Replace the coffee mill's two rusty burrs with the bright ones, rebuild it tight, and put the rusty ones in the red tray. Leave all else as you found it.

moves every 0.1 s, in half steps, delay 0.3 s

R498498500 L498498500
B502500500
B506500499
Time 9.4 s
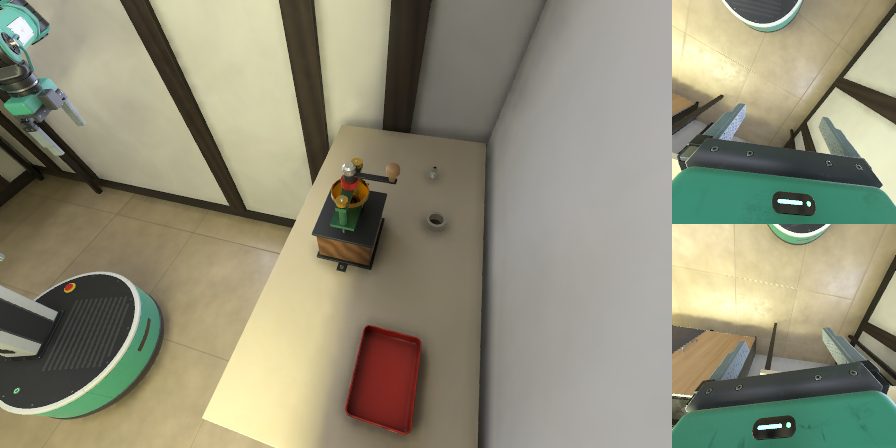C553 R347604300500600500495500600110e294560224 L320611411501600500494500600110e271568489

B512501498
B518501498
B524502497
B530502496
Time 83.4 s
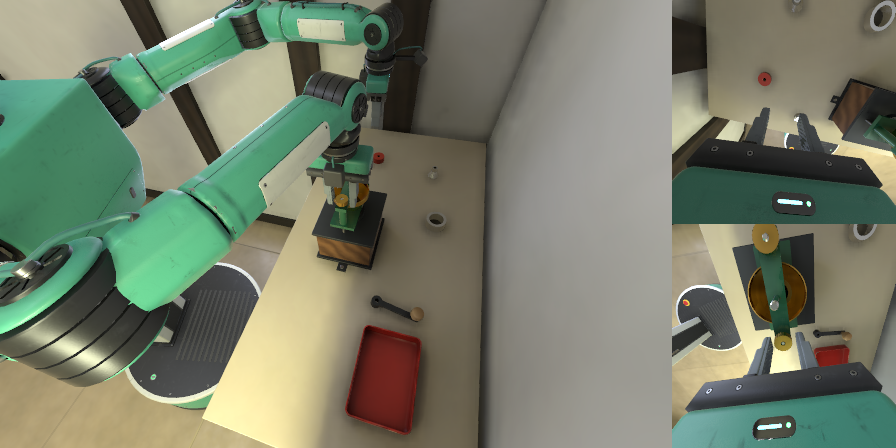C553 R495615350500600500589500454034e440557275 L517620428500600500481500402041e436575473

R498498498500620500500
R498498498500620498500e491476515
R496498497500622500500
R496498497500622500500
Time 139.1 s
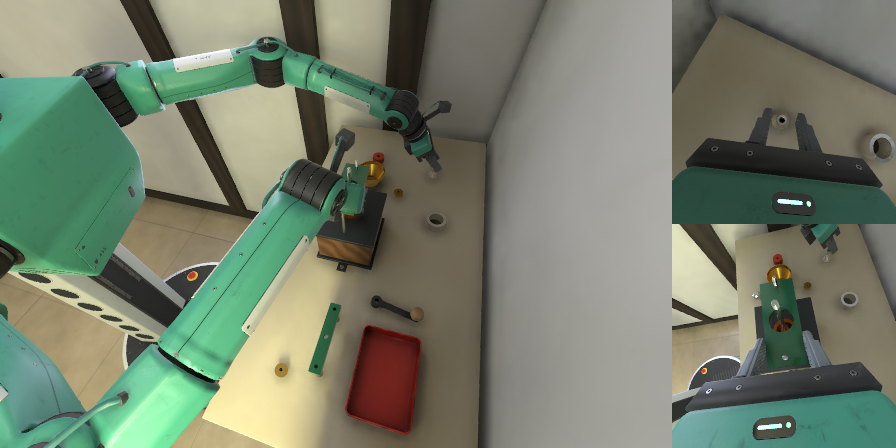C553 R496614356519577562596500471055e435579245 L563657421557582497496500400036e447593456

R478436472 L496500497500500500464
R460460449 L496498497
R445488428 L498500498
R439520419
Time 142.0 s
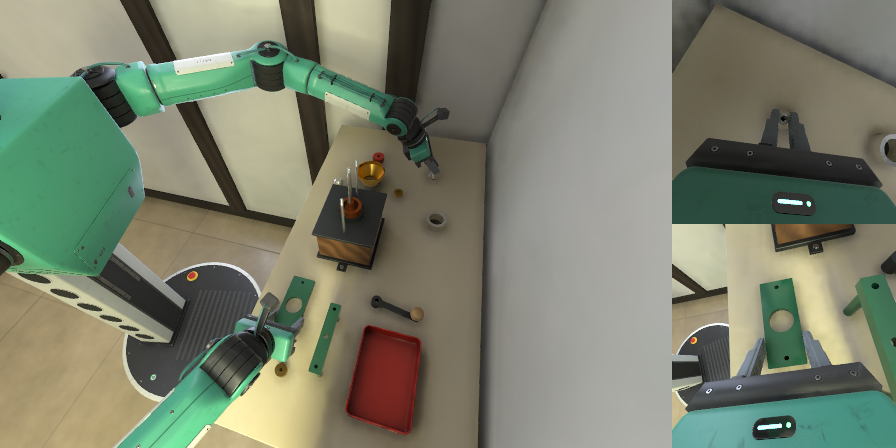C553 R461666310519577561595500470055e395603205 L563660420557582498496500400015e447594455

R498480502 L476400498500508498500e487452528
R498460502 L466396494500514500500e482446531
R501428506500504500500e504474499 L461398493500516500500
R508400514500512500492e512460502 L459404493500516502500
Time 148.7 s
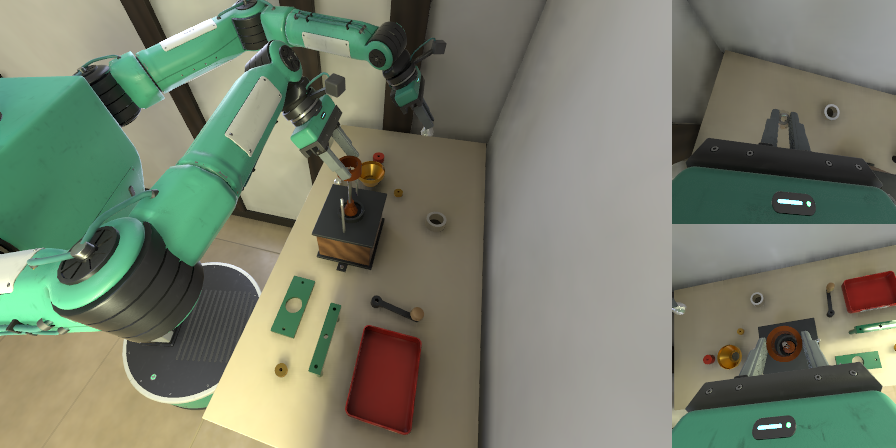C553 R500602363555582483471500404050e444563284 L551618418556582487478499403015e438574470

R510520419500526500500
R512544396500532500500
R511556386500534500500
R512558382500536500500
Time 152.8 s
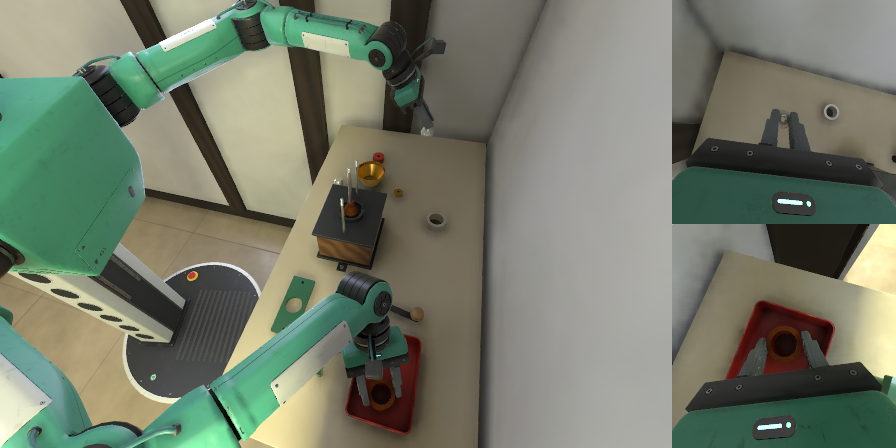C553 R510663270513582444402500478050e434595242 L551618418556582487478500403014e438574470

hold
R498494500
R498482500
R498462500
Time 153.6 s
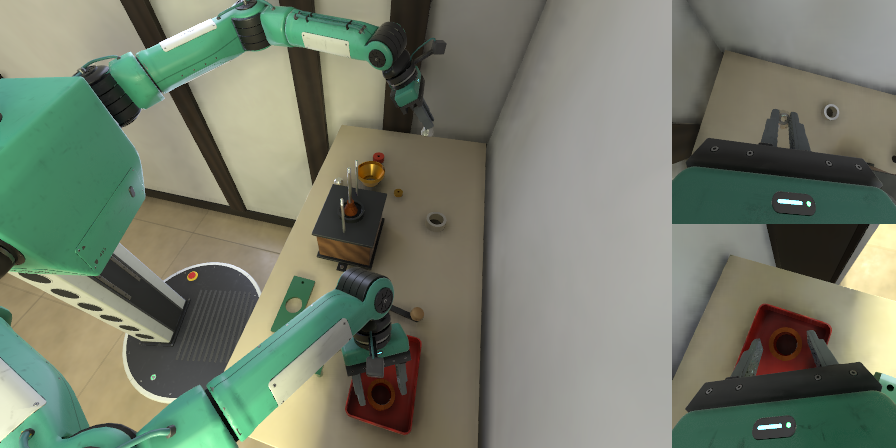C553 R510658270513582444402500478066e434594242 L551618418556582487478500403014e438574470

R487432599500468500500
R486432607500464500500
R485434609500464500500
R485434609500464500500
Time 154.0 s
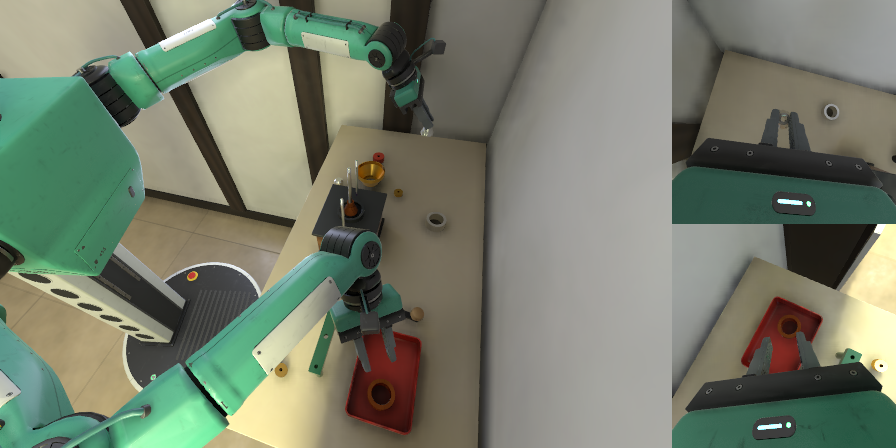C553 R509641283521582447407500464036e435584243 L551618418556582487478500403014e438574470

R485434611500464500500
R485434611500464500500
R485434611500464500500
R485434611500464500500e512462561
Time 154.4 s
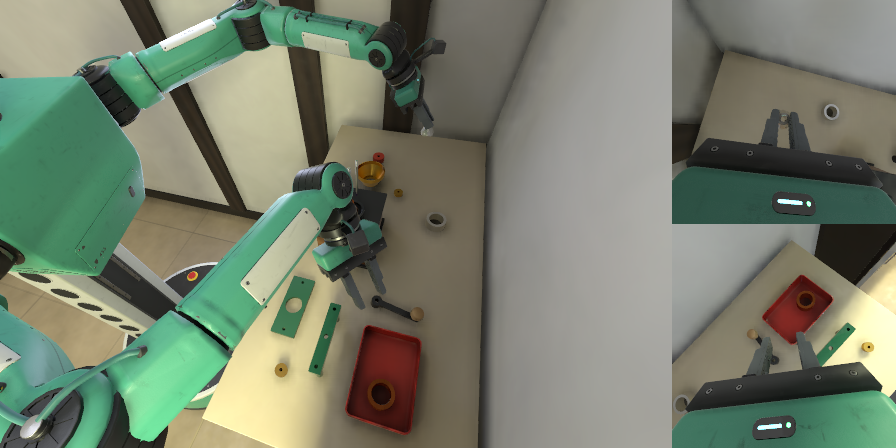C553 R506625310536582455422500438036e439575255 L551618418556582487478500403014e438574470

R483434611500464500500
R483434611500464500500
R483436609500464500500
R485440601502468498500
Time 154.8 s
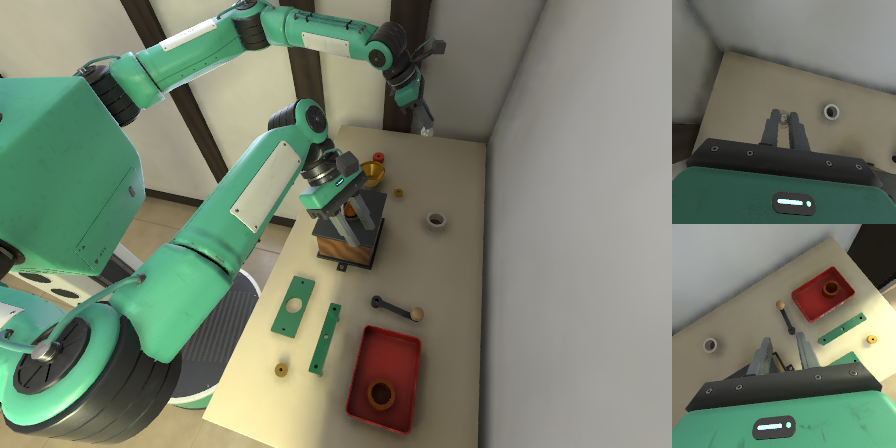C553 R503611334546582466441500419036e442567267 L551618418556582487478499403014e438574470

R485452585502472498500
R489470567500478500500
R492502545500484500500
R496538526500490500500
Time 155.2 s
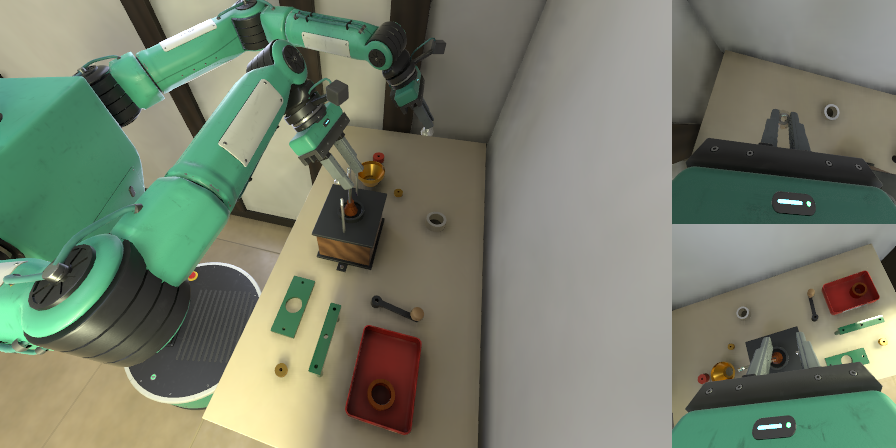C553 R501600355553582477460500408036e442562278 L551618418556582487478499403014e438574470

R497576508
R498598502
R498594500
R498576498
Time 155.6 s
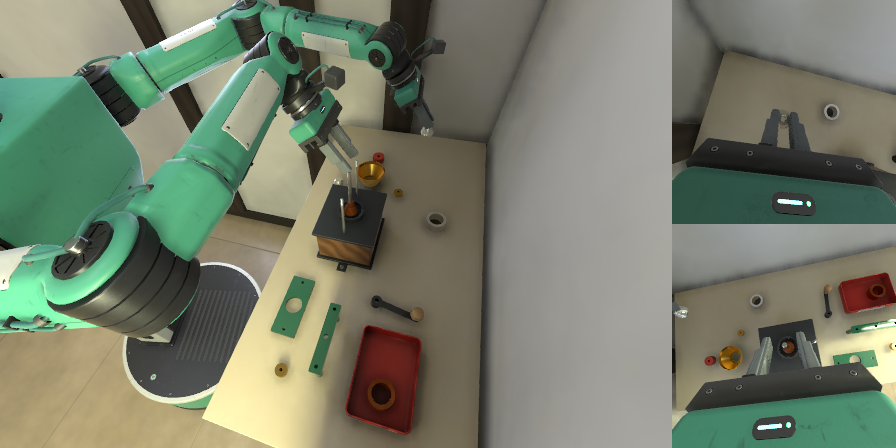C553 R500603364554582482470499405036e443562284 L551618418556582487478499403014e438574470

R496552497
R496532497
R496514497
hold
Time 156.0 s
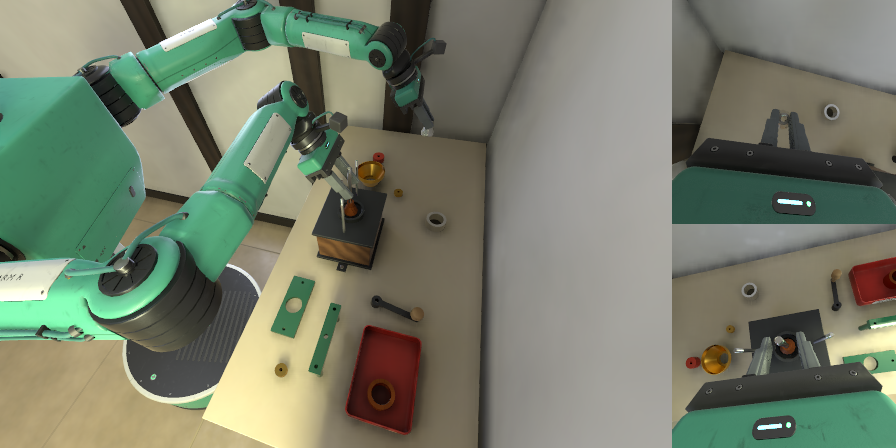C553 R500623364555582482470499405036e446573284 L551618418556582487478499403014e438574470

hold
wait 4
R498506500
R498516500502498500500
R498526500
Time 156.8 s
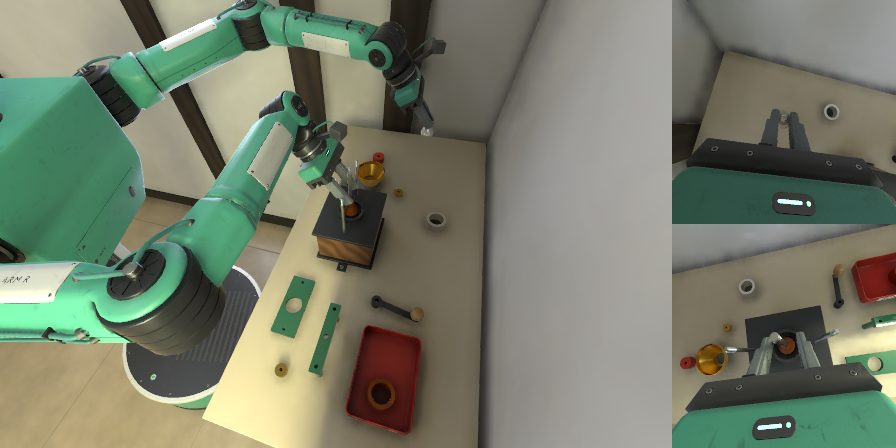C553 R500625364555582482470499405036e446575284 L551618418556582487478499403014e438574470

R498528498
R498522498
R498512498
hold
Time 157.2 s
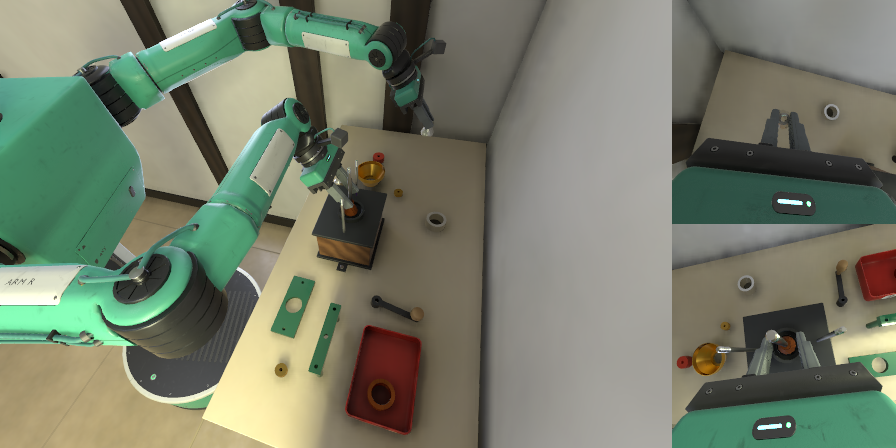C553 R500630364554582483471500404036e446577283 L551618418556582487478499403014e438574470

R496502499500500498464
hold
R498502498
hold
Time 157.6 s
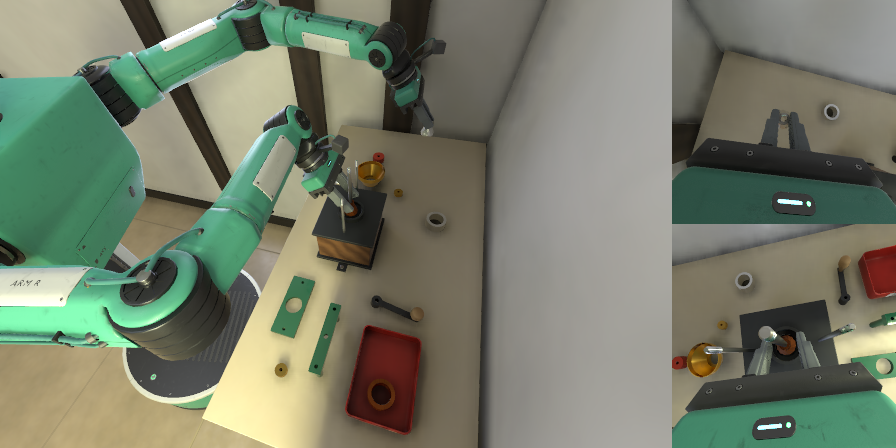C553 R500632364555582483471500404035e446579283 L551618418556582487478499403014e438574470

R498500498
hold
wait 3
R498482498
R498462498
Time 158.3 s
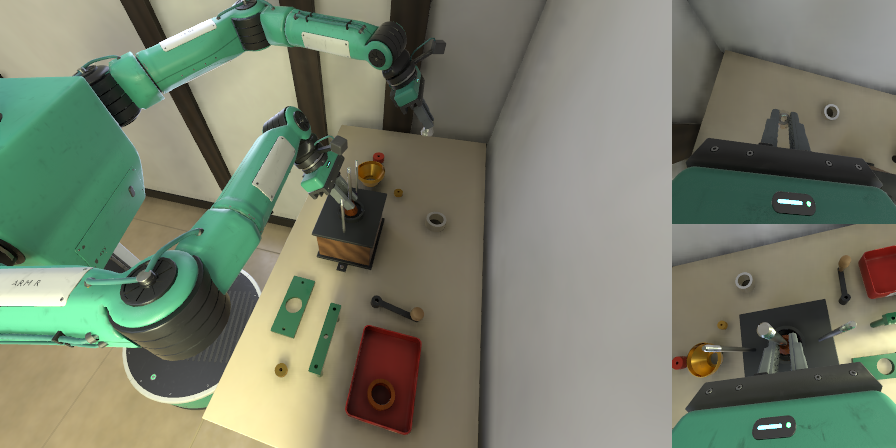C553 R500633364555582483471500404015e446579283 L551618418556582487478499403014e438574470

R498434498500500500500e495462503
R498414498
R496404499
R496406497
R498404498
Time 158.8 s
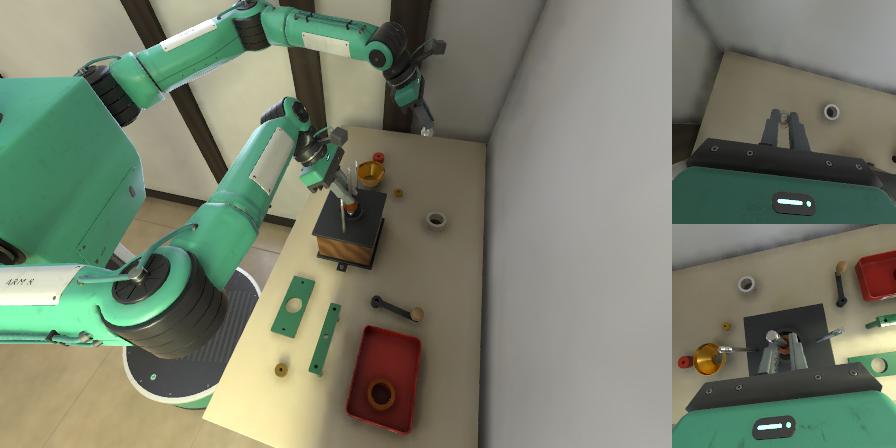C553 R500626364555582483471500404015e446575283 L551618418556582487478499403014e438574470

R498404498 L497496495
R497414493 L488490488
R498430486 L476482476
R503460468 L455468456502502500500
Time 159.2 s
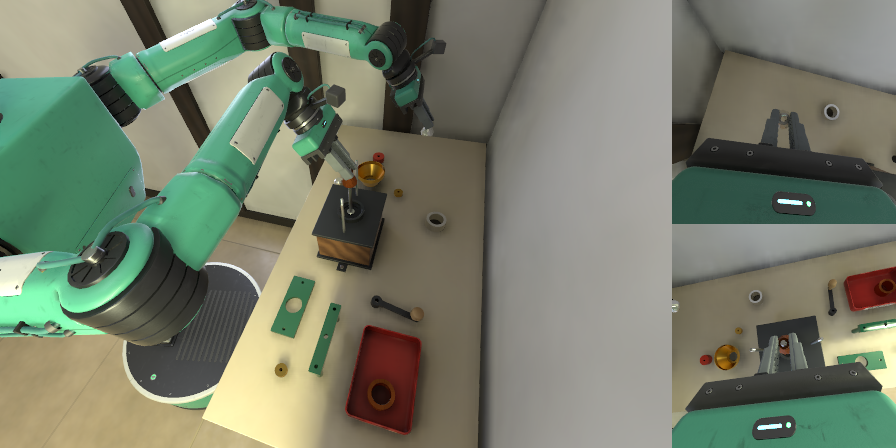C553 R500606364555582483471500404015e444564284 L551618418556582487478499403014e438574470

R509494449 L438456437502504500500
R514530421 L426446422500504500500e492466501
R519552404 L423446418500504500500e495462495
R520564394 L421444415e498464489
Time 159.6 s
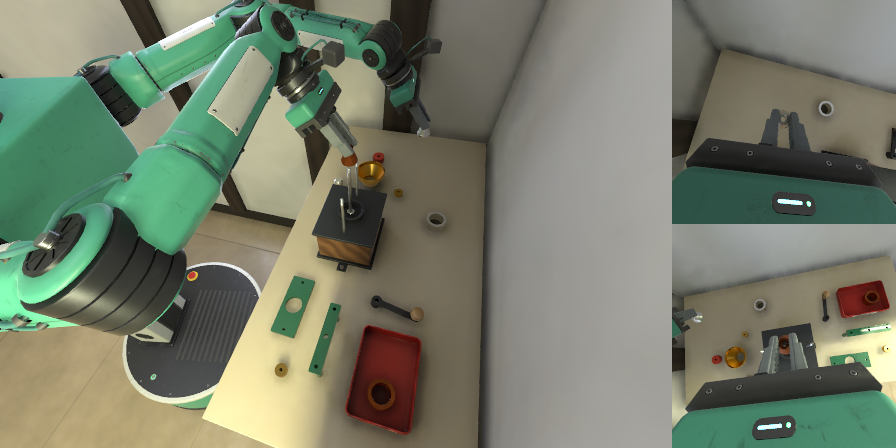C553 R501592360555582483471500404015e441558279 L544614411556582487477500403014e436571472

R520568394 L421446415500504502500e501466484
R520566394 L420446419500504502500e504468478
R520564394 L420444419500504500500e504464474
R518566394 L420446419500504500500e505462468
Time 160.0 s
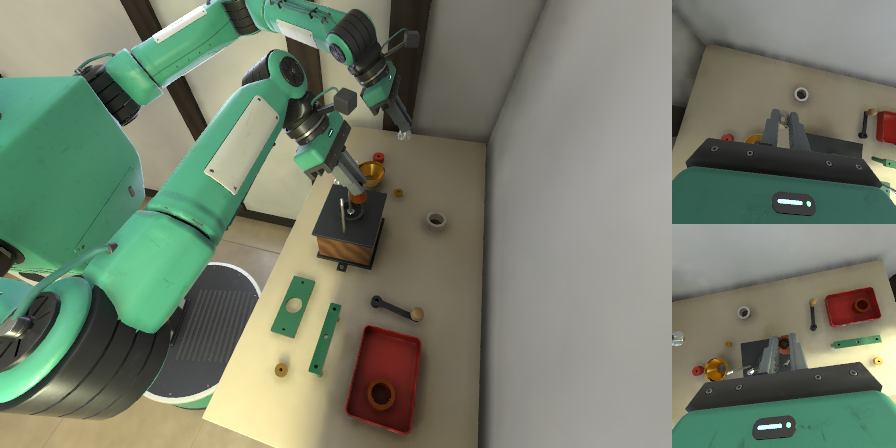C553 R504602342555582483471500404015e440564265 L530604396556582485475500403014e435564471

R521566392500502500500 L422446420e506460465
R520566394 L433452430500502500500e506466465
R520564396 L445462442500502500500e506470466
R519564402 L458482458500502502500
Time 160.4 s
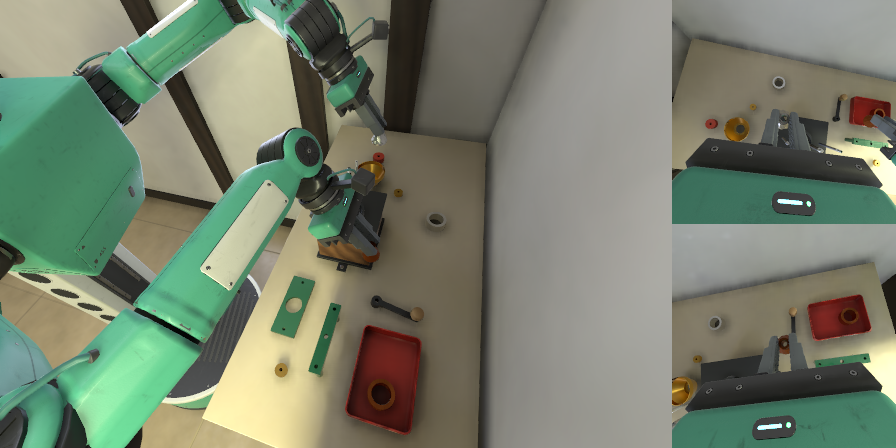C553 R510619316555582483471500404015e433575243 L511591377555582484472500404014e435554465

R517566412 L472500475
R513568437 L484524487500502500500
R506568465e490530486 L494540497
R502554488 L498538502
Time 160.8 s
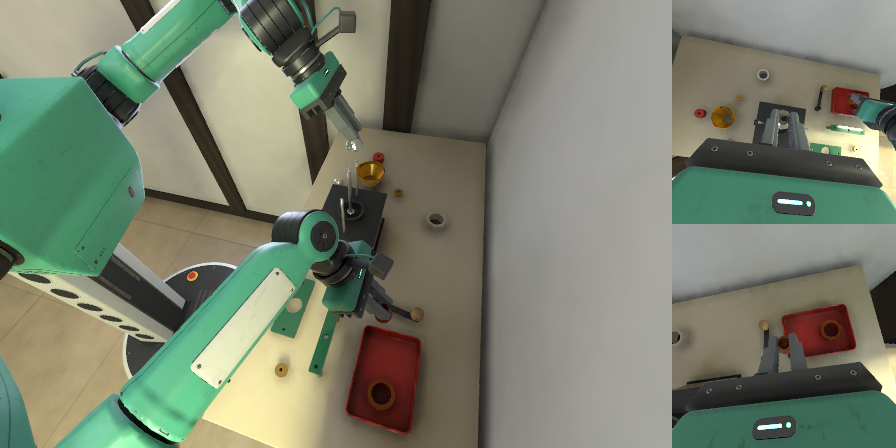C553 R514631297555582483470500405015e427581232 L502585366555582483471500404014e435549461

R498532498 L497526504
R498512502
L496502501
hold
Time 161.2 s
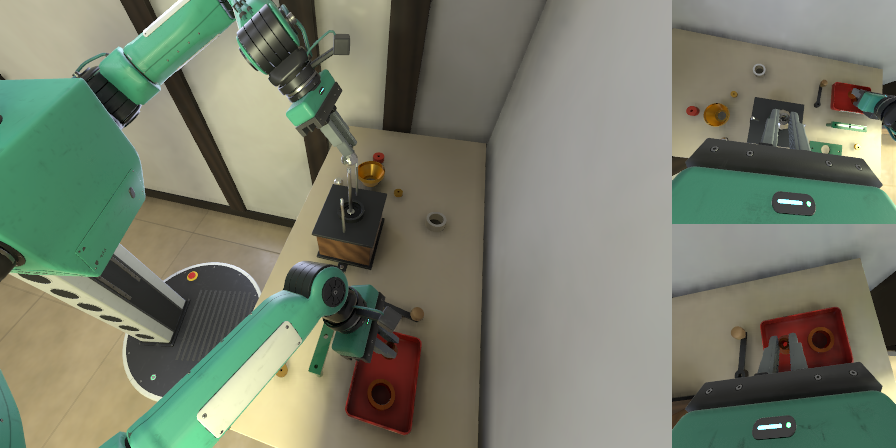C553 R516646287555582483470500405015e424588228 L500592364555582483470500405014e436552461

hold
hold
hold
hold
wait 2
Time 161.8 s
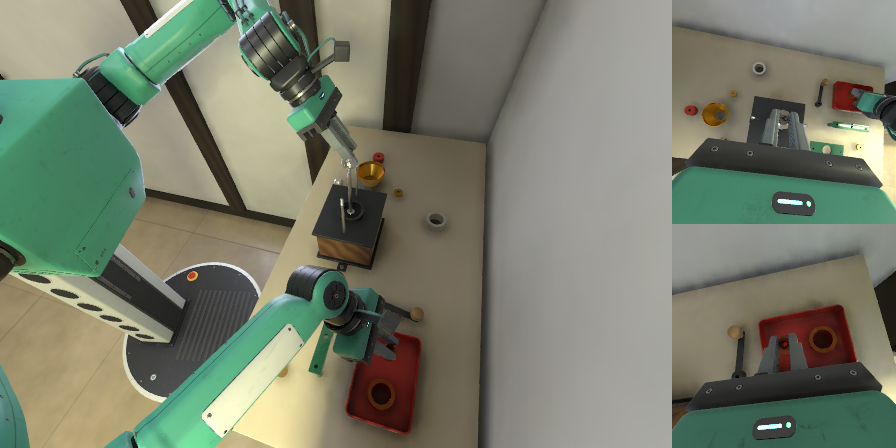C553 R516648287555582483470500405015e424589228 L500594365555582483470500405014e437553461

R497496504 L498498502
hold
hold
hold
R498498500
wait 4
L498498502
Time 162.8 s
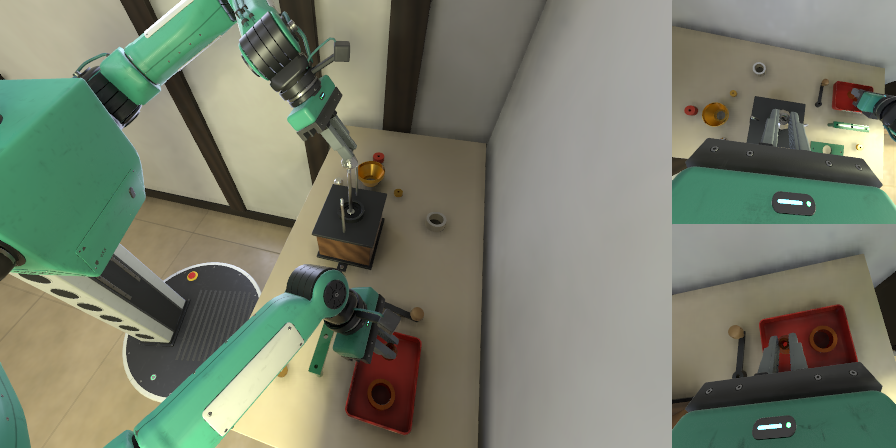C553 R516648288555582483470500405015e424589228 L500594365555582483470500405014e437553461

L497502504
L497504504
L495506503
L495506503
L498508502
L498508502
L498508502
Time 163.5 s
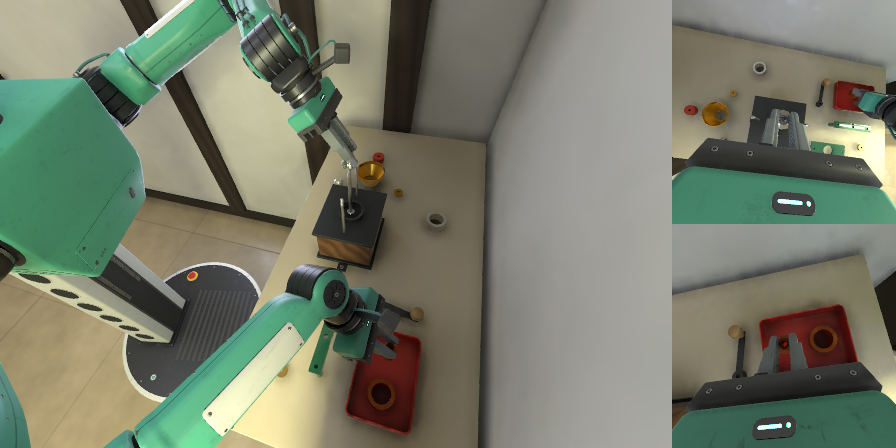C553 R516648288555582483470500405015e424589228 L500595365555582483470500405014e437554462

L498506502
L498506502
L498508502
hold
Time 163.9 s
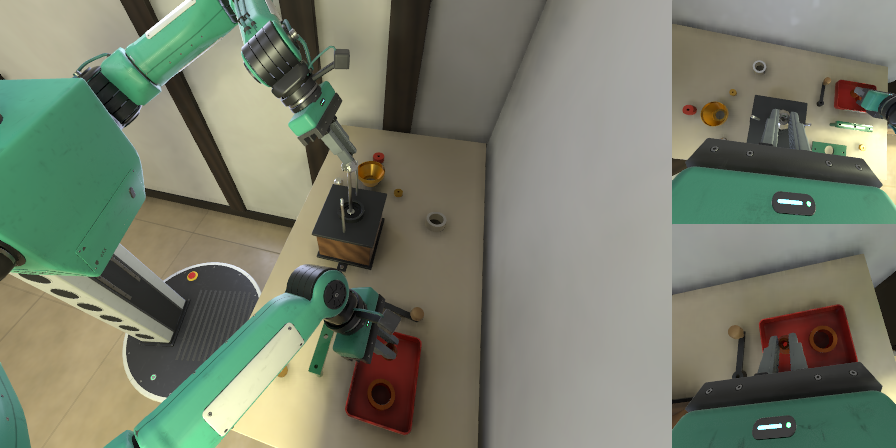C553 R516648288555582483470500405015e424589228 L500597365555582483470500405014e437555462

hold
hold
R498506502 L497512504
R498520502 L497530504e506510499
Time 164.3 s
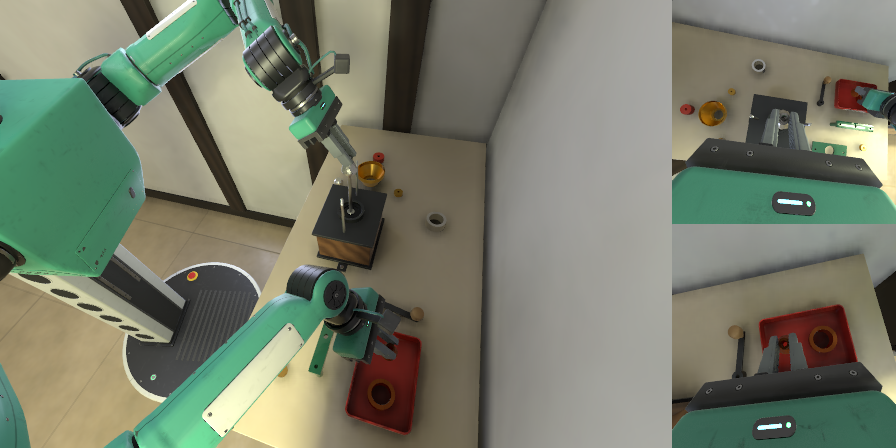C553 R516648288555582483470500405015e424589228 L500599365554582483470500405014e437555462

R500538502 L499550504e508516499
R502544502 L497562504
R500540502 L497570504
R498528502 L497570506
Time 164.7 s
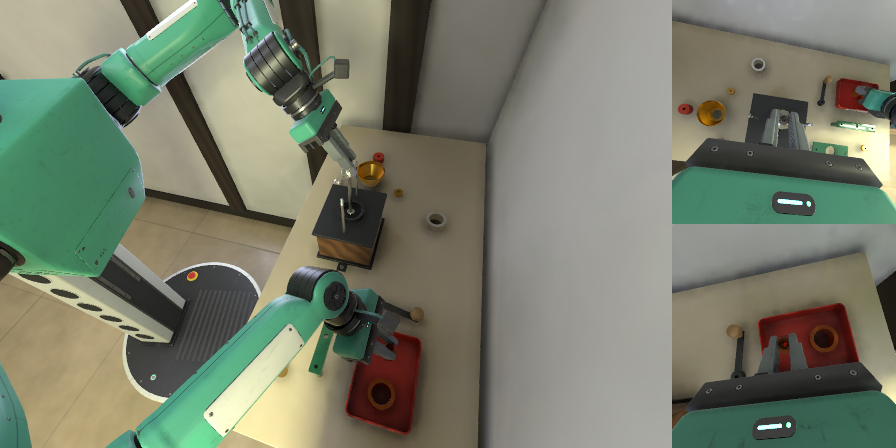C553 R516650288555582483470500405015e425589228 L500602365555582482470500405014e438556462

R498518502 L497568506
R498512502 L497564506
R498506502 L497556506
L497544506
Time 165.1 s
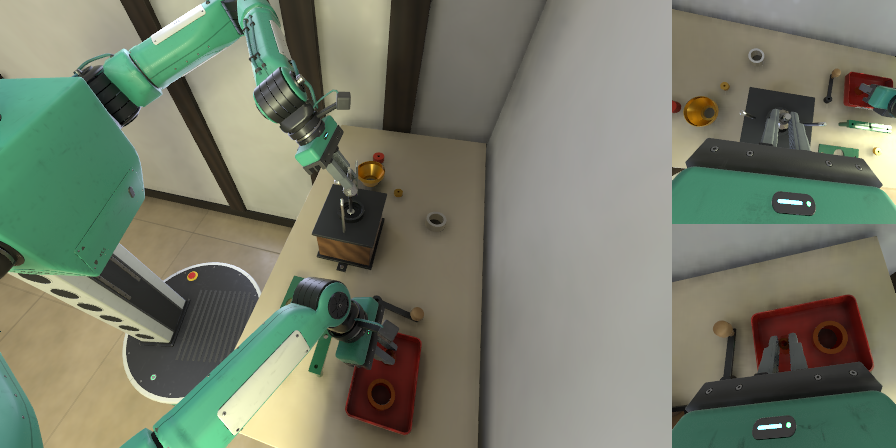C553 R516659288555582483470500405015e425594229 L500616365555582483470500405015e440562462

L497530506e505510497
L497522506
hold
hold
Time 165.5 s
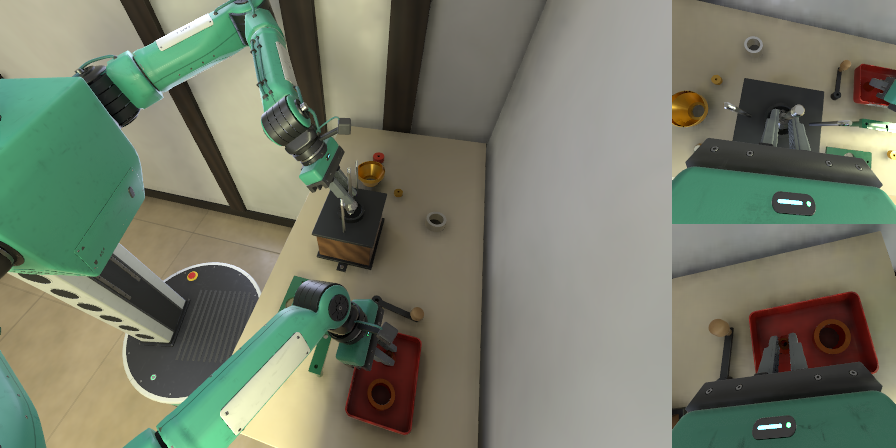C553 R516660288555582483470500405015e425595229 L500629365555582482470500405014e441569462

hold
R498500502500500500521 L497498506500500500521
R498498502
L497496504
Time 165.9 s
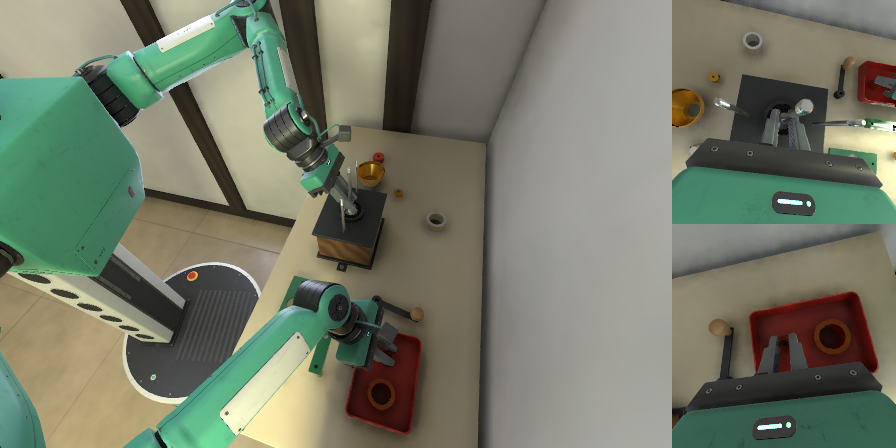C553 R516660288555582483470500405015e425595229 L500631365555582482470500405014e442569462

R500494502 L498492500
R498480500 L498480498
R496462501 L498460500
R489442504500492500500 L498428502
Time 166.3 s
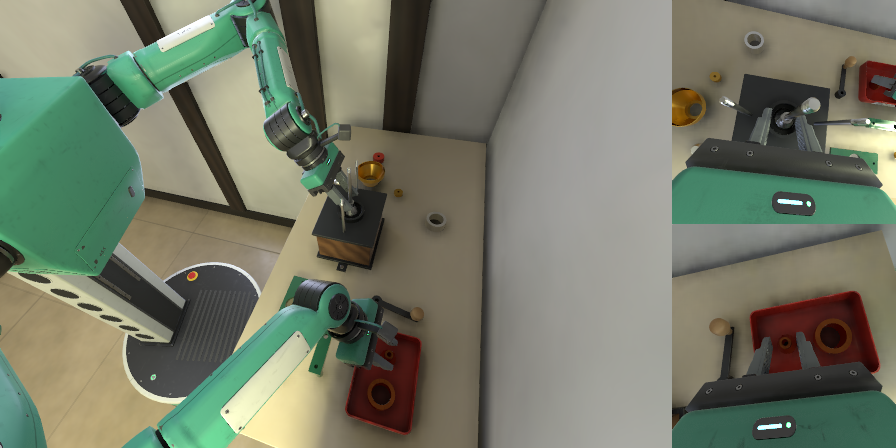C553 R516660288555582483470500405036e425595230 L500630366555582482470500405035e441569462

R476432510500480498538 L498398502
R454446519498462498500e466472462 L498378500e485444493
R430470529499440496500e450482447 L498374500502498500500e486442489
R404488540501418496500e432494434 L502378502501488504500e490442476
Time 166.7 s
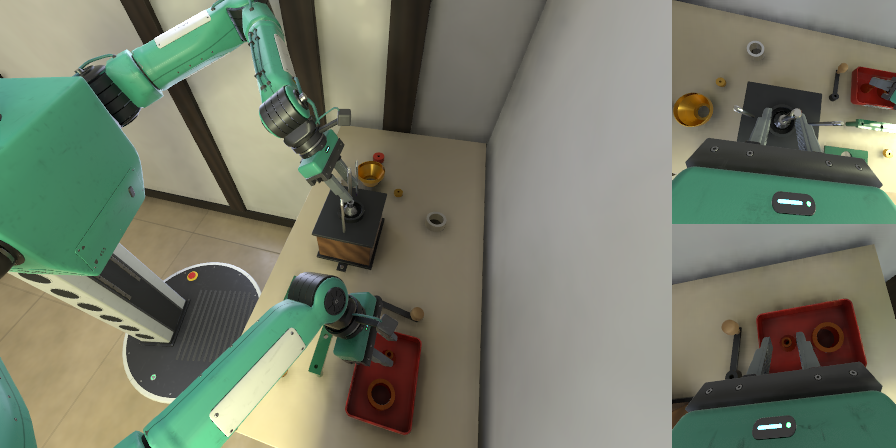C553 R514650289556582487476500403040e423590226 L500616366555582482470500405035e440563463

R384494549501404496500e421498430 L506388503502474511530e496468485
R375496552503398494500e421498438 L509420508503456517500e506450442
R378496548505402497500 L512458510504438525500e509448424
R385496545505408497500 L516488511499418530500e518468416
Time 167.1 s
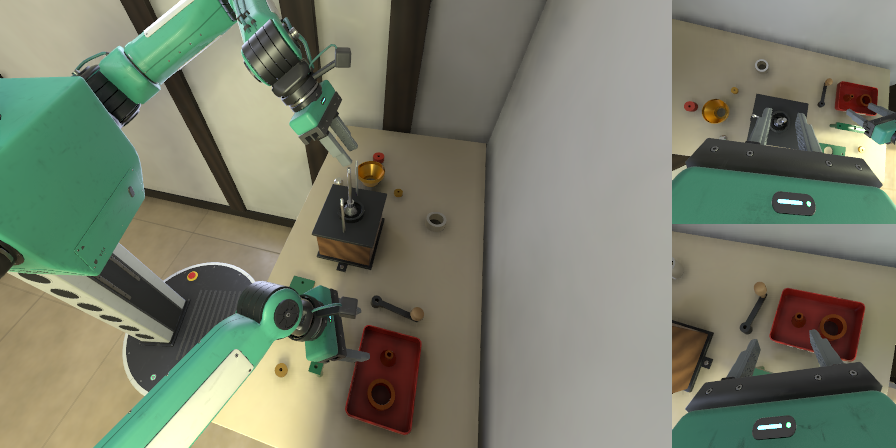C553 R498646296558580513523500403074e413587217 L500593366554583486476500403035e437553461

R394496541505416497500 L516516513494406535500e528498418
R413500534504430499500 L518530513486398534500e531514426
R435506525504448501500 L517532509481396529500e528526442
R458524517502468500500 L517532505478396523500e524528457
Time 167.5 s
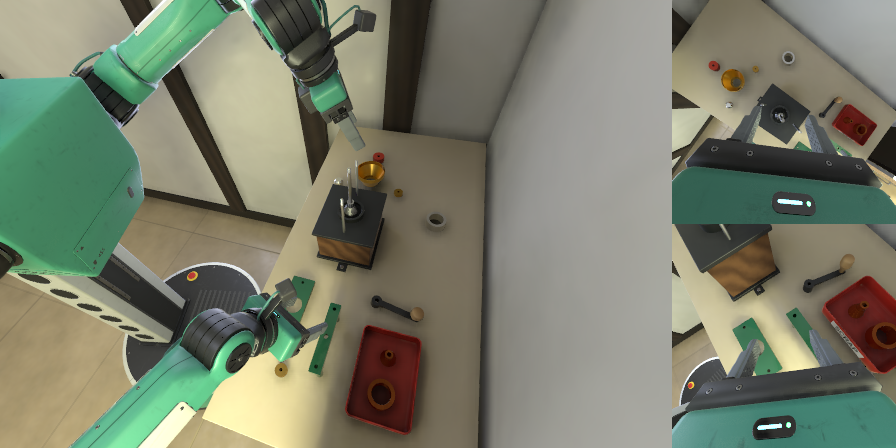C553 R473645305538578550580499439074e398587206 L503586368537593509526499403065e439544447

R478544508500484500500 L520532503479394517500e519530471
R491546505 L524532504480392509500e517530483
R496534501 L526532502483392503500e512526490
R498518502 L526532504488390500500e510522491
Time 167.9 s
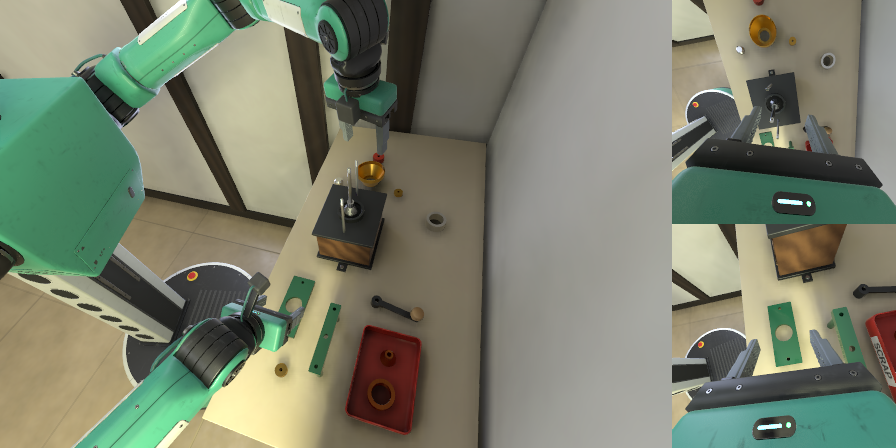C553 R461650310520577561595500469074e395590204 L508594369505599510591500458065e445549434

L528530505492390497500e510518490
L530530505496390497500e509514483
L529532507498390498500e510514479
L529532507500390498500e508514475
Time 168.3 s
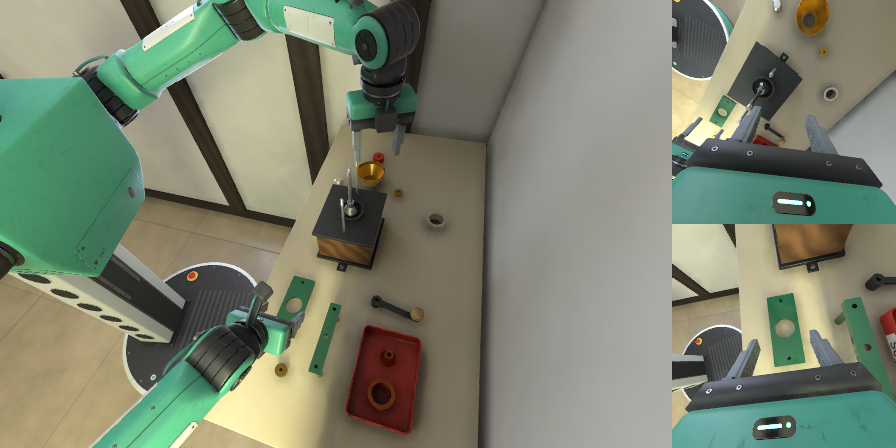C553 R461655310519577561595500470074e395592204 L513600369499600501596500527065e446553433

L530532505500388500500e509516471
L528530505500388500500e511518469
L527530507502390500500e509520469
L527532507502390500500e510524465
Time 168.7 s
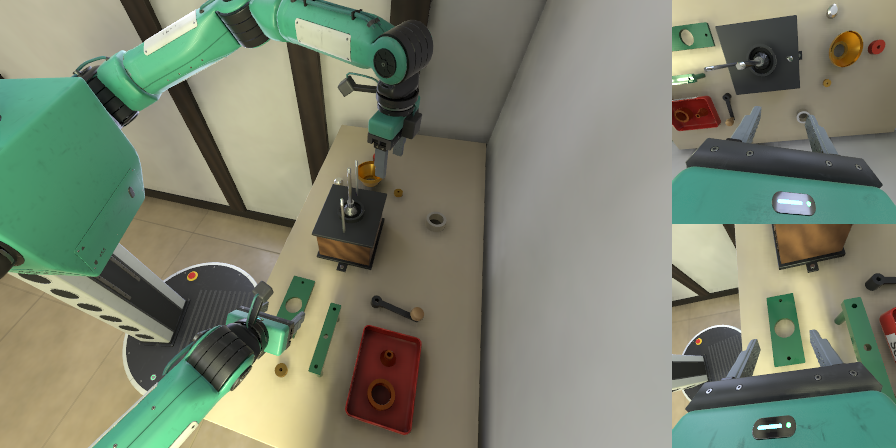C553 R461655310520577561595500470074e396592204 L520608370500600500546500589065e448555430

L529532507500390502500e513528462
L528530503495390507500e513536462
L526530502488392512500e514544468
L524530500479394515500e513548484
